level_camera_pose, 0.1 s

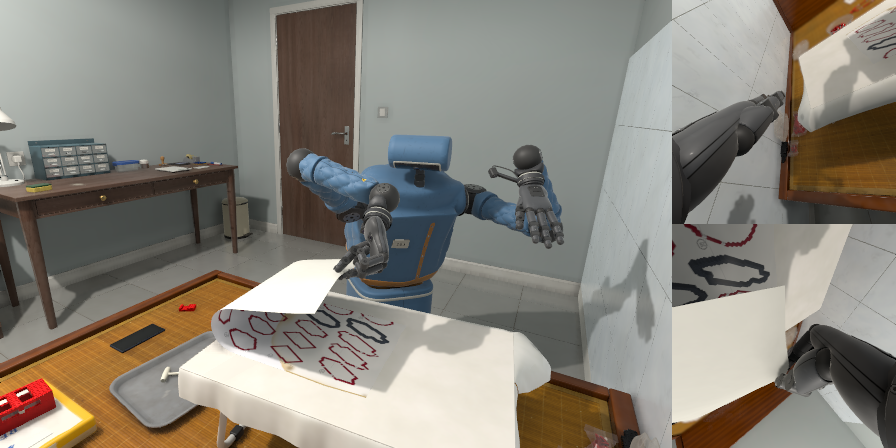R 19 305 697, -81 26 -53, 58 54 -61, 0, tips 14 38 124, 24 50 125, 6 44 67, -13 42 60. L 500 298 919, 0 100 0, 9 0 100, 26, tips 58 -103 74, 33 -142 97, 6 -149 106, -22 -144 97. Camera 732, 0 28 96, 100 -1 0
R505576424419526447558554439000t500500500i500500500m500500500r500500500 L625575480500600500509500600026t500500500i500500500m500500500r500500500

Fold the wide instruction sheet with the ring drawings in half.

R511583421418522446555559441000t503509498i499493496 L625574480500600500509500600026m500497496
